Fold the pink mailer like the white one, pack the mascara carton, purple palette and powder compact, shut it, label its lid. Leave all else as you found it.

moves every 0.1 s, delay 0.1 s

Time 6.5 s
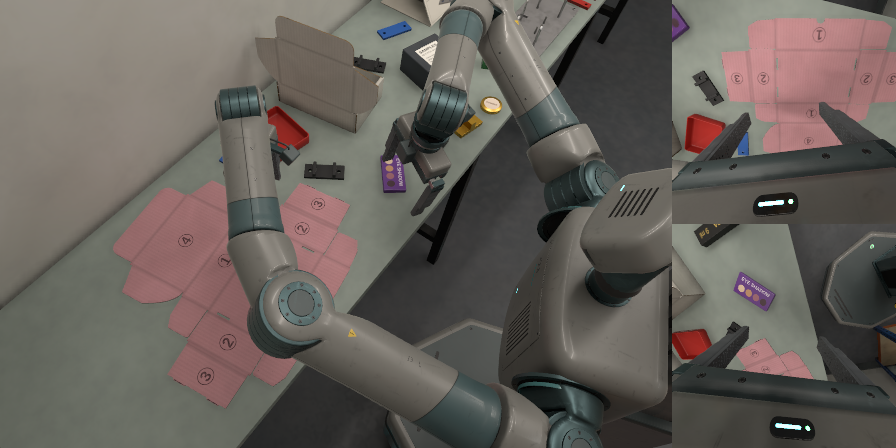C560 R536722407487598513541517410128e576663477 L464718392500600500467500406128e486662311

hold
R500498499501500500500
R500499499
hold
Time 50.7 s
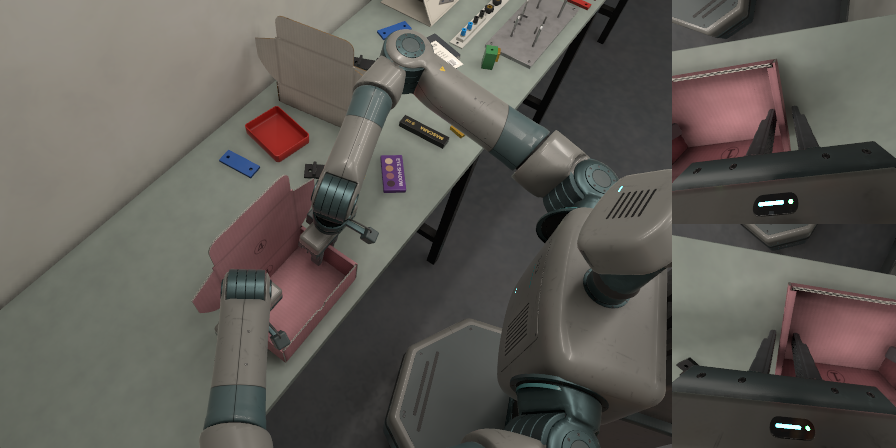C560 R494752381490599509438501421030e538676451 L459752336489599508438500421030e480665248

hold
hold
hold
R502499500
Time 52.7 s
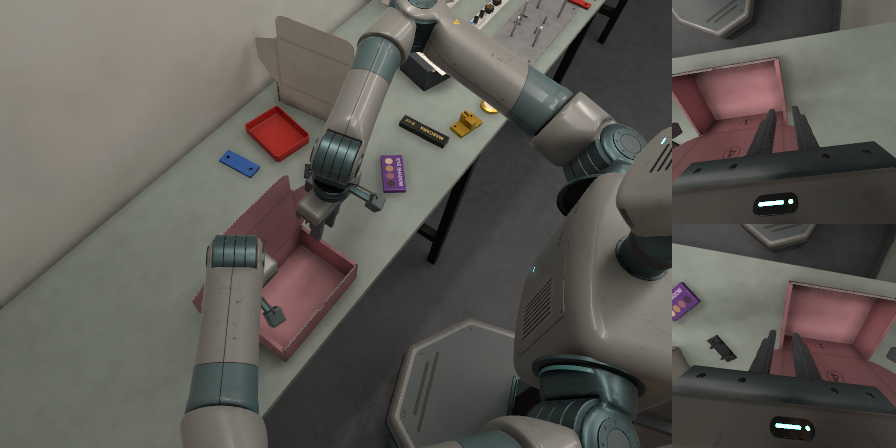C560 R494723381489599509438500421030e538647451 L459723336489599509438500421030e481637248

R501475500e499477500 L501475500e499477502
R501475500e499477500 L501475500e499477502
R501474500e500477500 L502474500e499477502
R502475500e500478500 L502475500e499478502
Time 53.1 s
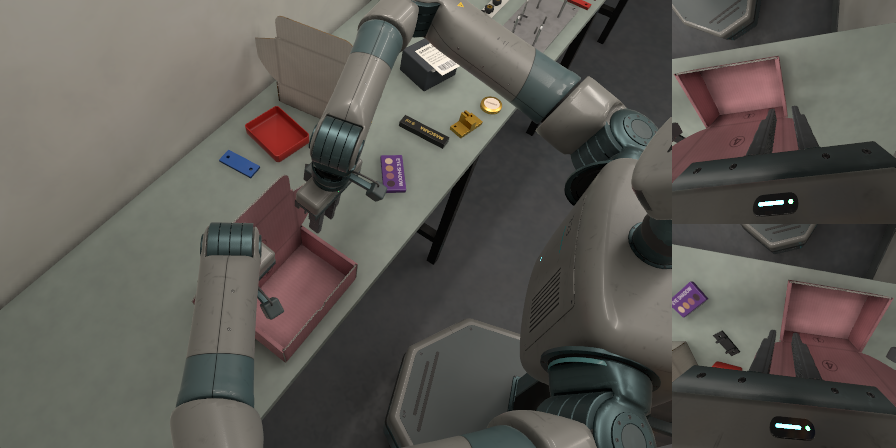C560 R494715381489599509438500421030e538639451 L459715336489599509438500421030e481628248

R501476500e500479500 L501476500e499479502
R501479500e499480500 L501478500e498480502
R501477500e499478500 L501477500e498479502
R501476500e499477500 L501476500e498477502
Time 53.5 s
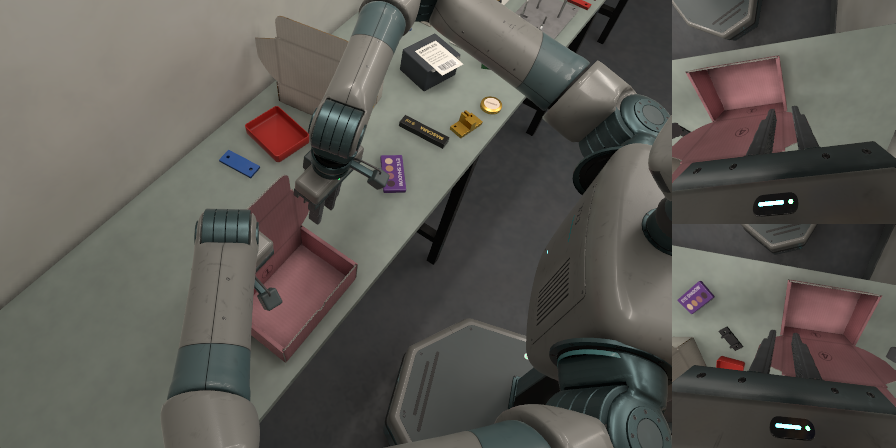C560 R494707381489599509438500421030e538631451 L459707336489599508438500421030e481620248

R502478500e499478500 L501478500e498478503
R502484500e499485500 L502484500e498483503
Re499492500 L502491500
hold
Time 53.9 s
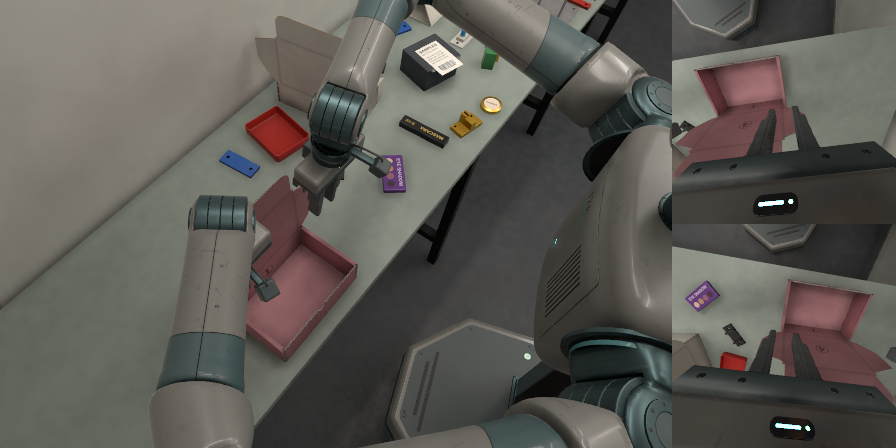C560 R494700381489599509438500421030e538624451 L459700336489599508438500421030e480613248

hold
R501498500
hold
hold
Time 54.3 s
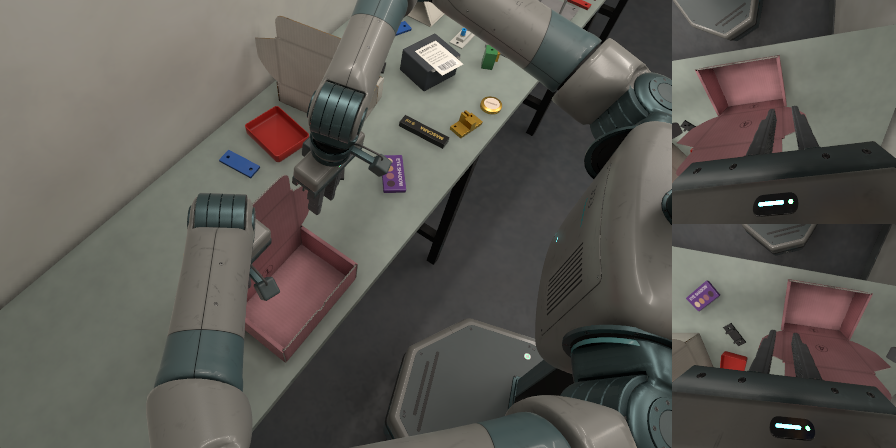C560 R494700381490599509438500421030e538624451 L459700336489599509438500421030e480613248

hold
B494500495
B480499484
B466499472
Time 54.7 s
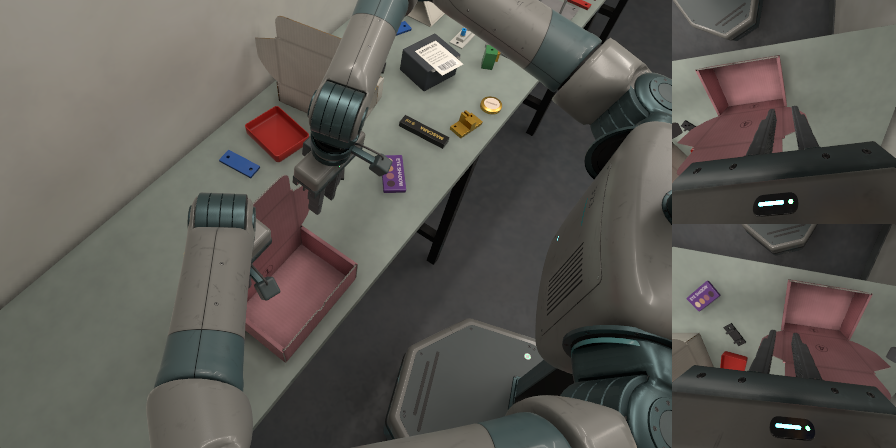C560 R495700382490599509438501422030e543624452 L460700337490599509438500422030e482613250

B459499467
B463500470
B477500481
hold
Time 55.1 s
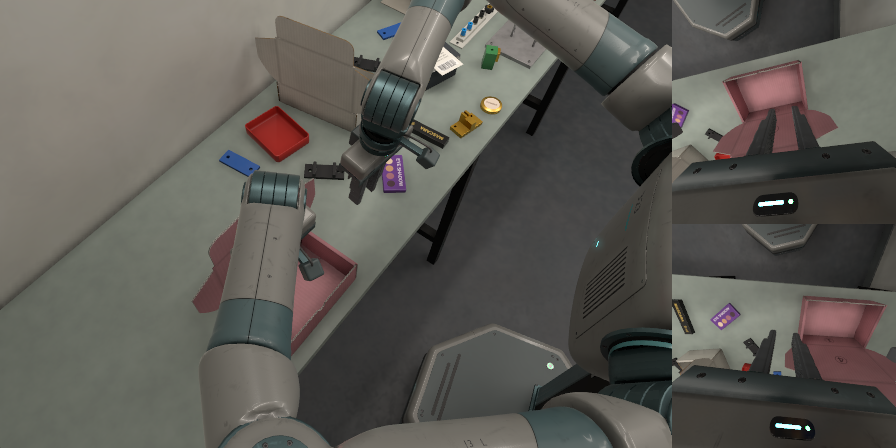C560 R519698387489599510431500428030e568624452 L479698345489599510431499428030e491613256

R490505501500500499500
R494503501
L502498500
hold
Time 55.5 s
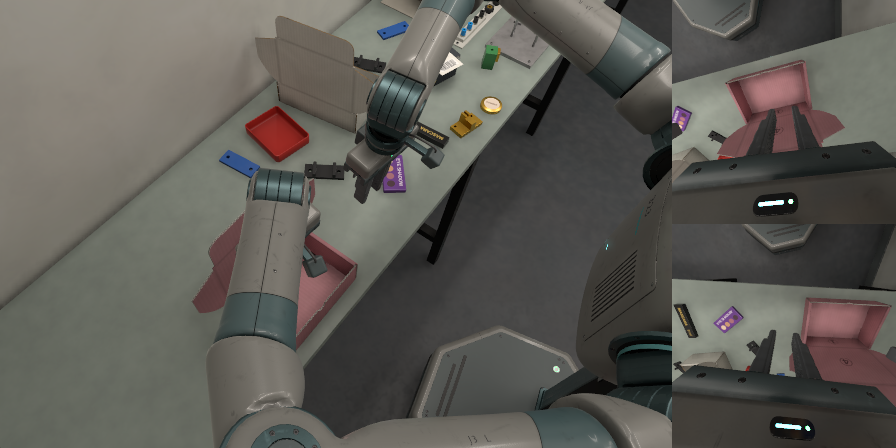C560 R515701387491599510431501428030e567624453 L475701346491599509431500428030e490613257

hold
hold
hold
hold
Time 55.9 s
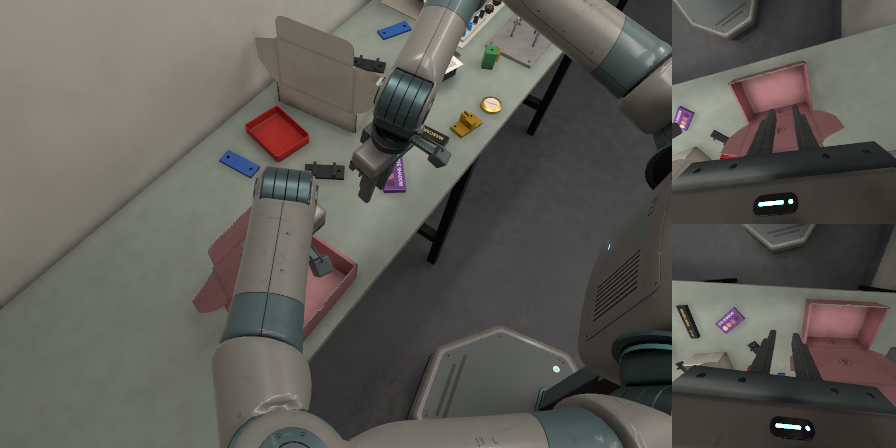C560 R518699387490599510431500428030e568624453 L478699345490599510431500428030e490613256

hold
hold
hold
R507503511499511500500 L490496493499511500500
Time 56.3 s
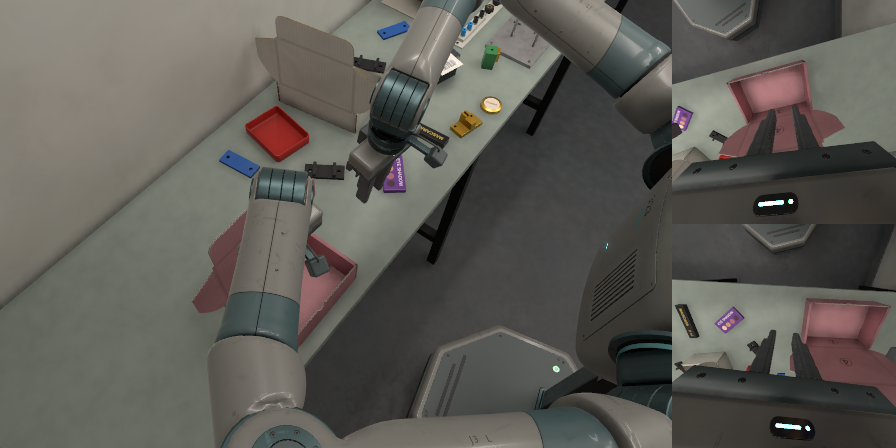C560 R517700387490599510431500428030e568624453 L477700346490599510431500428030e490613256

R513509524499523500504 L477493486498522500503
R519514537498535500500 L464489477496533500500
R523516543498542501500 L459486473496540500500
R525516546497546501500 L456485471495544500500e499510490
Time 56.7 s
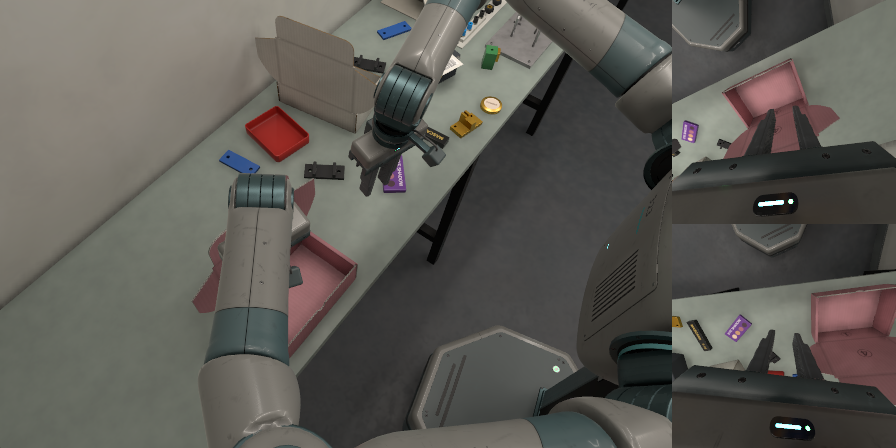C560 R521703396493599511413499451034e575627460 L468697340493599509414498450033e490616251

R526517547498547501503 L454485470495545500504e499508494
R526517548498547501500 L453484470495546500500e498506501
R526518548498547500500 L453485469495546500500e497508504
R525518547497548500500 L454486469495545501500e496508508
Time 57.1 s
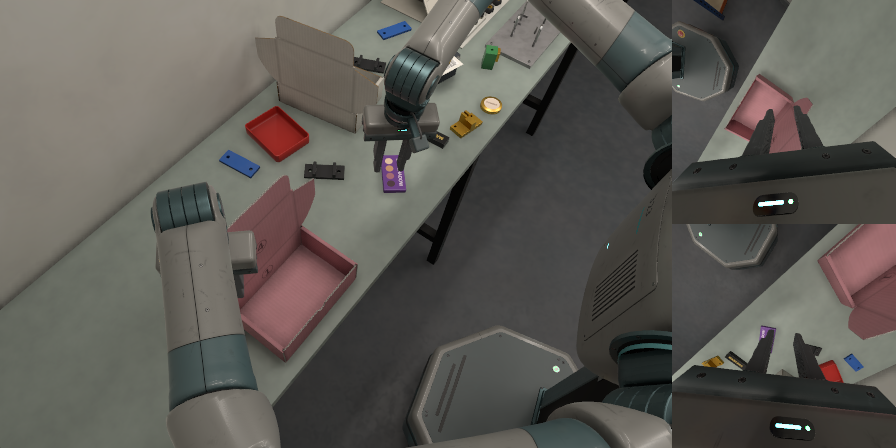C560 R530709412498599510400497506037e589631471 L452692330498600506400498503037e490618249

R525518547497548500504 L455486470496544501503e496506511
R525517547498548501500 L461487474496539501500
R525517547498547501500e545511520 L468489479497532501500
R525517546498547501500 L481493487497520501500
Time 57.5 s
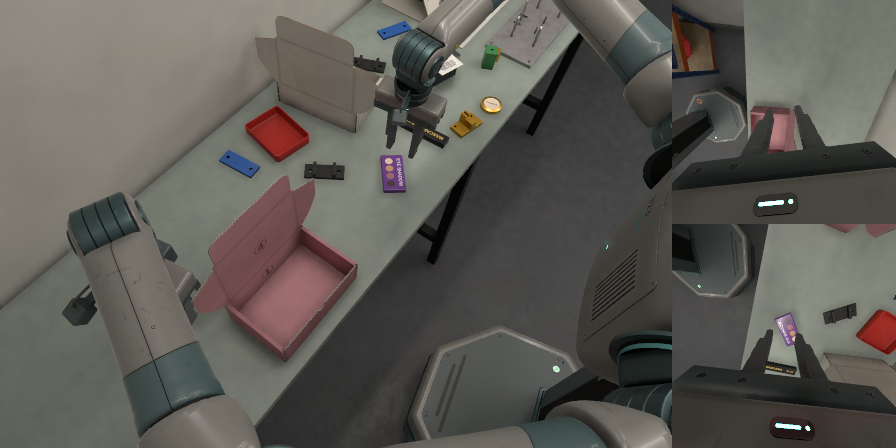C560 R539716429502600506421498561041e605636479 L436688320501600502414500551040e489620252

R524517546498547501504
R524517546499547501500 L499498498
R524517547499547502500
R524517547500547502500
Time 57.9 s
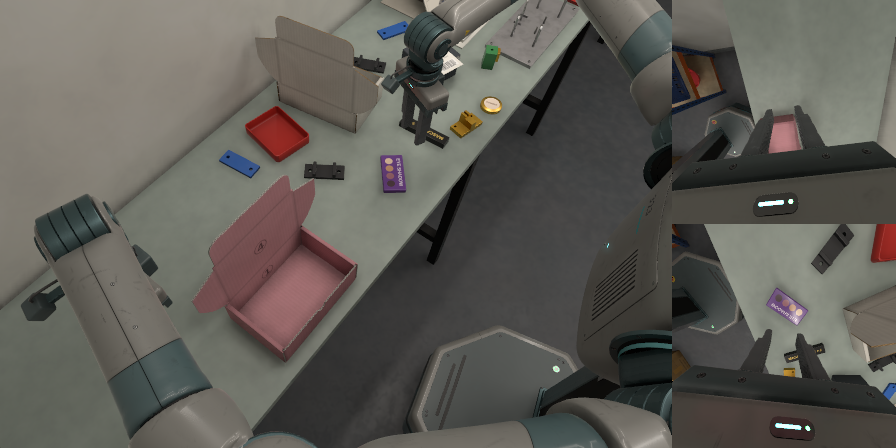C560 R547723446504600502468499595045e622641484 L432687318500600500421500562040e488620253

R524517547500547502504e539508506
R523517546500547502500
R522516545500545502500
R519514539501540502500
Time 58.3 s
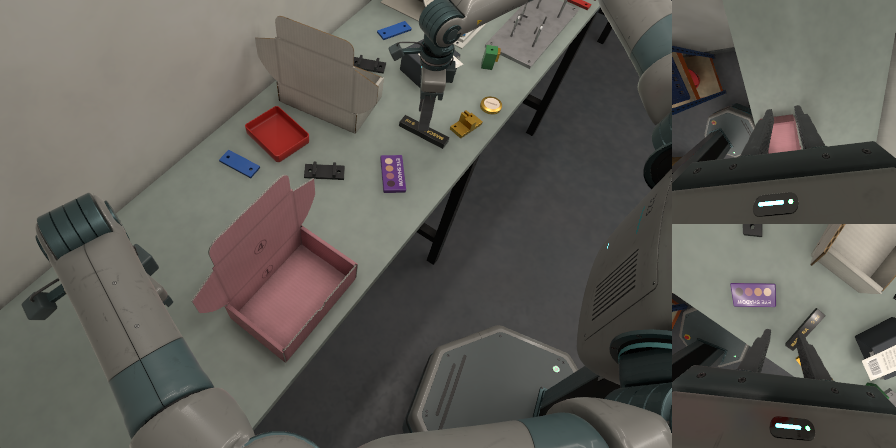C560 R556729463502600499525500597049e637644486 L432687318500600500421500562040e488620253

R516511532501532501500
R510506519501520501500
R505503508
R502500501
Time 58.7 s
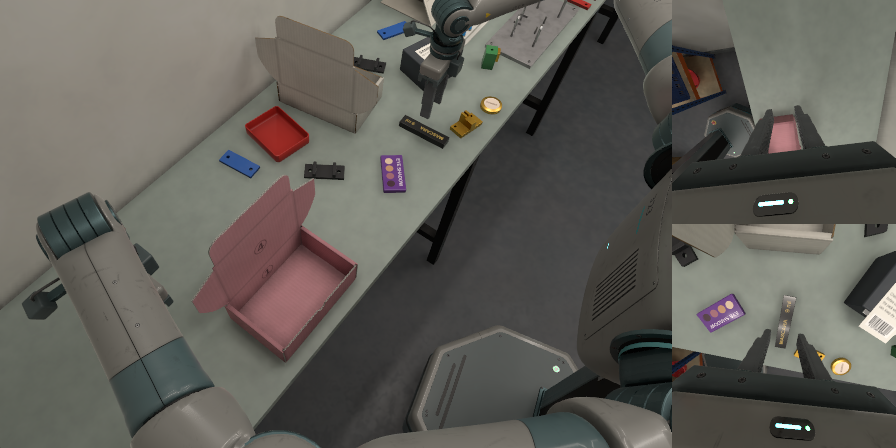C560 R561733473500600499558501581049e643646486 L432686318500600500421500562040e488620253

hold
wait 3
L501499498
R500498498
hold
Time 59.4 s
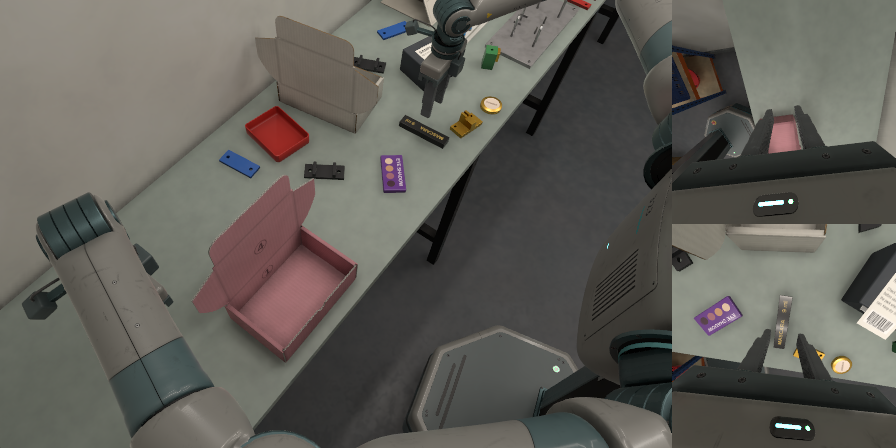C560 R561733473500600500558500581049e643646486 L432687318500600500421500562040e488620253

L501499498
R501499498
hold
hold
R498511498
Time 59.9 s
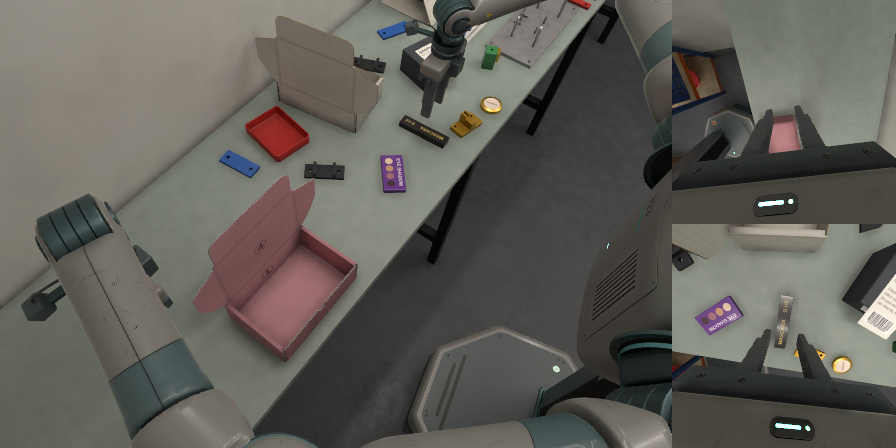C560 R561733473500600500558500581049e643646486 L432686317500600500421500562040e488620253

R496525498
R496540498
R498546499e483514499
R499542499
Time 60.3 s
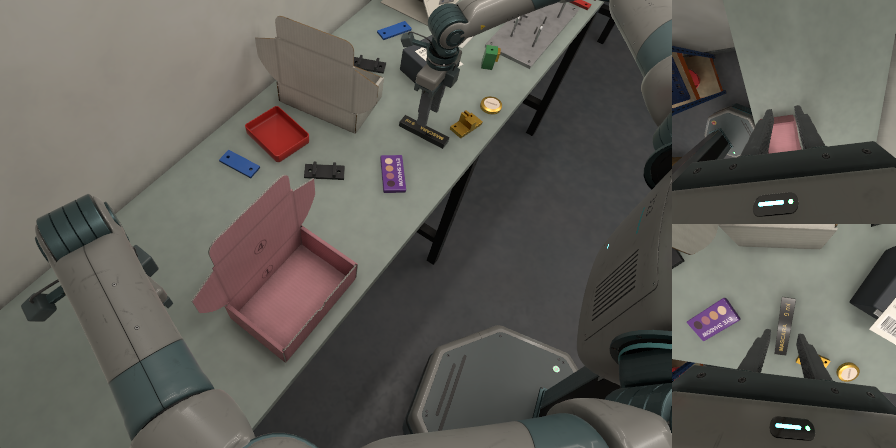C560 R560745472500600500558500581049e639650486 L432687317500600500421500562040e488620253

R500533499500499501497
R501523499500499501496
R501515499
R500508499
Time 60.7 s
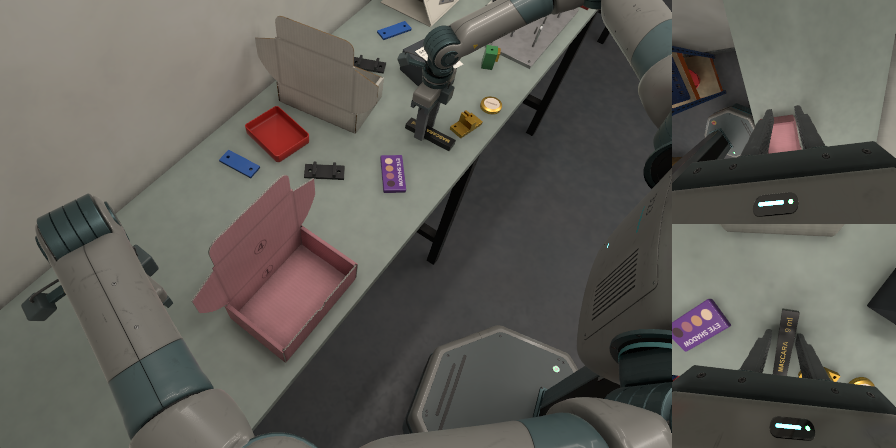C560 R560755473500600500558500582045e637653485 L432686317500600500421500562040e488620252

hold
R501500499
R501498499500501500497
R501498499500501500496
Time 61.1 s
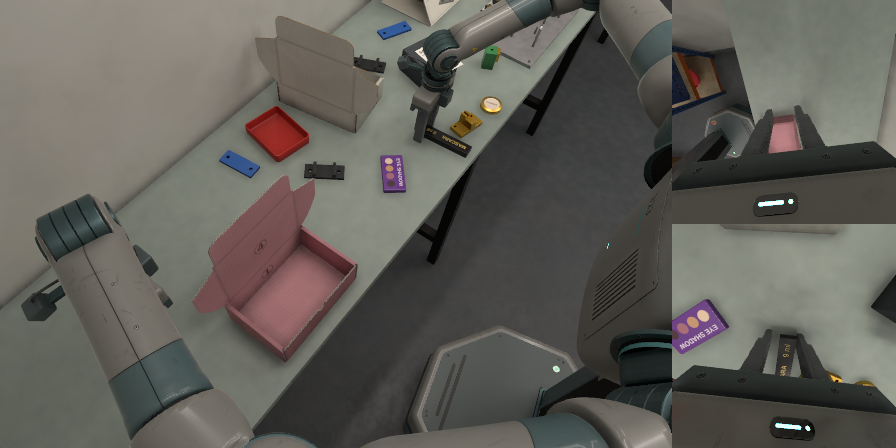C560 R559756472500600500558500582042e637654485 L432686317500600500421500562040e488620252

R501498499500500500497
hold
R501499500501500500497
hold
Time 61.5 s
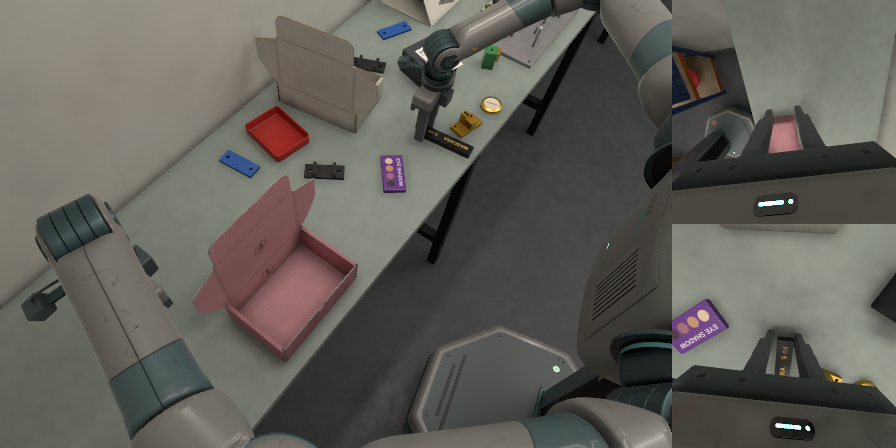C560 R560756472500600500558500581036e637653485 L432686317500600500421500562040e488620252

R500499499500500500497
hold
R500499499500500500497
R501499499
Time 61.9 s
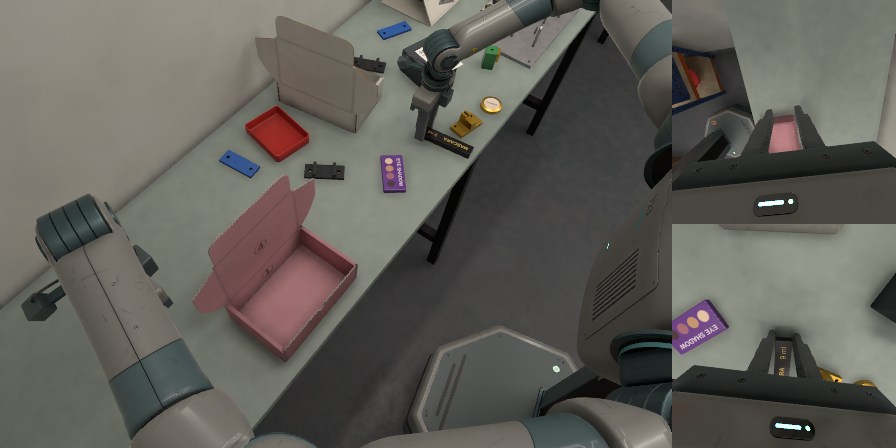C560 R559756472500600500558500581030e636654485 L432686317500600500421500562040e488620252

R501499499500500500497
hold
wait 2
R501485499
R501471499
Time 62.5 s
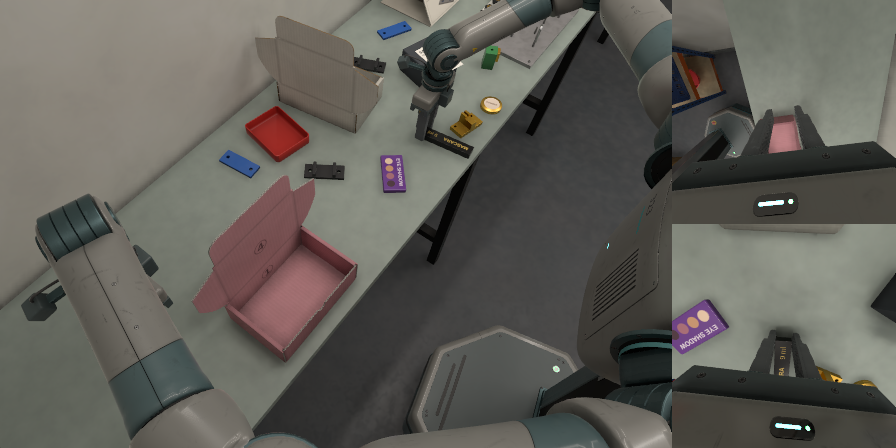C560 R560755472500600500558500581030e637653485 L432687317500600500421500562040e488620252

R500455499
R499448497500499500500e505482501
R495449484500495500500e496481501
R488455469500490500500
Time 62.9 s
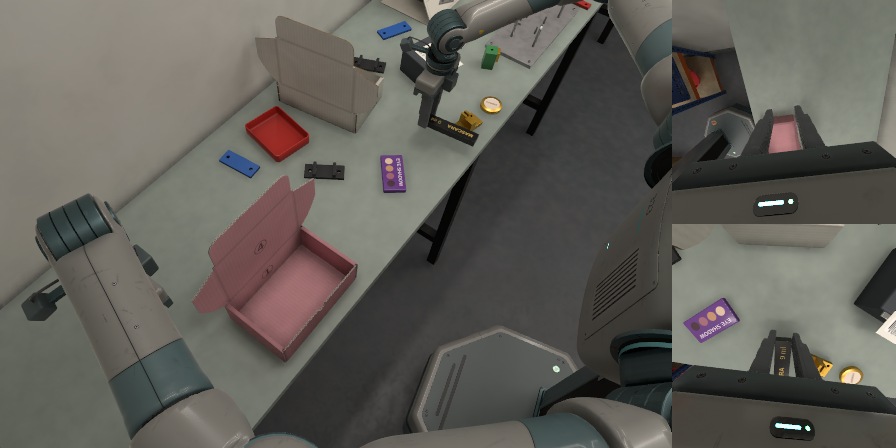C560 R559739471499600500557501582030e640647486 L432686317500600500421500562040e488620252

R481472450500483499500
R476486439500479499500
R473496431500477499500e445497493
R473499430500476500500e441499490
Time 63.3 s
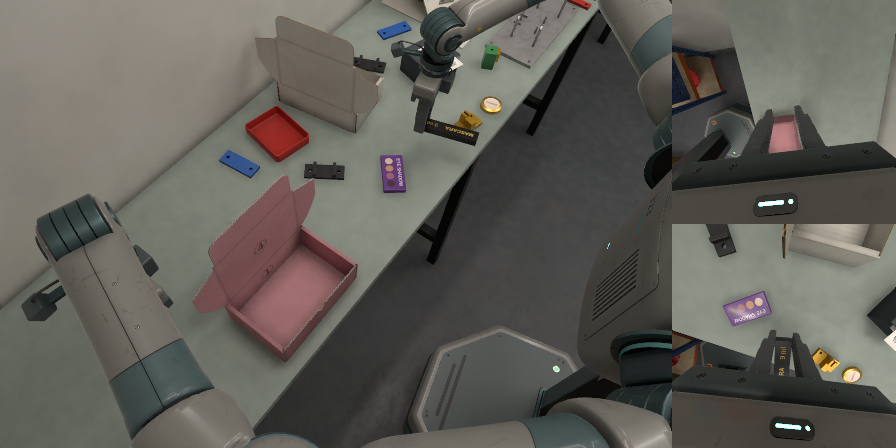C560 R551732452500600500536500593030e627645485 L432687317500600500421500562040e488620253

R473499430500476500500e438498486
R473499430500476500500e436499482
R471499431499476500500e434501477
R468499432499476500500e434502473
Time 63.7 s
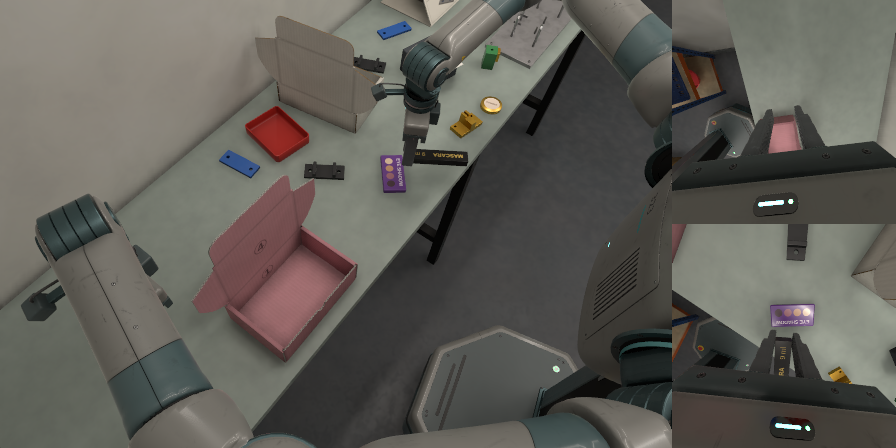C560 R540732427500600501507499600030e605644479 L432687317500600500421500562040e488620252

R466499434499476500500e435501469
R464499435500476501500e434501463
R463499436500476501500e436503459
R461499437500476501500e439504454
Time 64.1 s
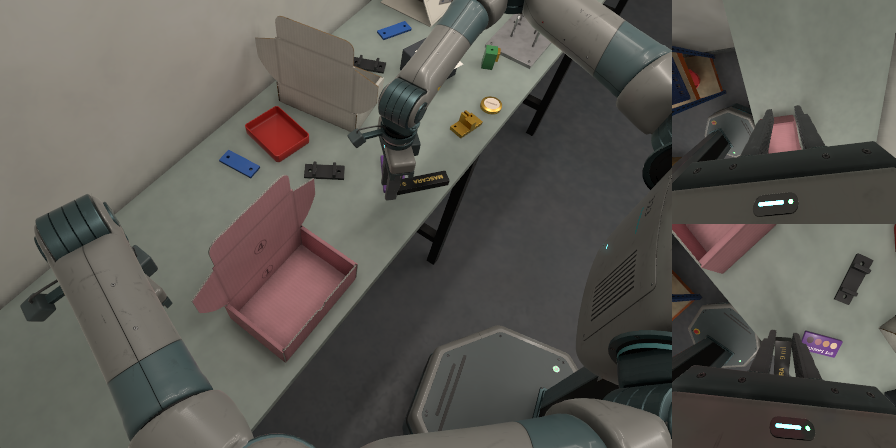C560 R527732404500600501478499597030e581644467 L432686317500600500421500562040e488620252

R459500439499476500500e443505452
R457499440499476500500e446505449
R455497441499475501500e450504446
R455499442500475501500e454505443
